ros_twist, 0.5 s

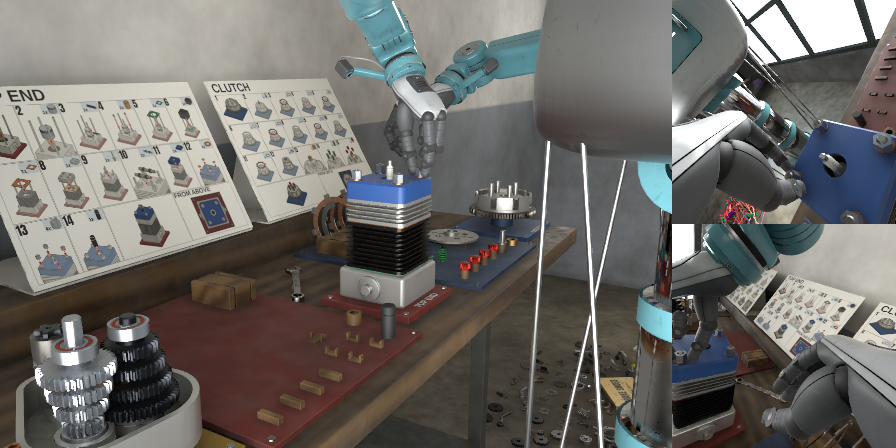R 515 -30 210, -32 39 -86, 52 84 19, 21, tips 15 29 125, 21 65 125, 4 65 125. L 393 64 201, 1 0 -100, 100 -7 1, 5, tips 17 -33 125, 16 -61 126, 7 -45 63. Base. Camera -312 704 340, 80 -55 -23, -57 -82 -1

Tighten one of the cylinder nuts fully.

right_twist: {linear: {x: 0.000, y: 0.000, z: 0.000}, angular: {x: 0.00, y: 0.00, z: 0.00}}
right_gripper: {position: 0.021}
right_thumb: {thumb_x: 0.000, thumb_y: 0.000, thumb_z: 0.000}
right_index: {index_x: 0.000, index_y: 0.000, index_z: 0.000}
right_middle: {middle_x: 0.000, middle_y: 0.000, middle_z: 0.000}
left_twist: {linear: {x: -0.001, y: 0.002, z: -0.001}, angular: {x: 0.00, y: 0.00, z: 1.96}}
left_gripper: {position: 0.013}
left_thumb: {thumb_x: -0.004, thumb_y: 0.006, thumb_z: 0.000}
left_index: {index_x: -0.003, index_y: -0.011, index_z: -0.002}
left_middle: {middle_x: 0.000, middle_y: 0.001, middle_z: 0.016}
cmd_vel: {linear: {x: 0.000, y: 0.000}, angular: {z: 0.000}}
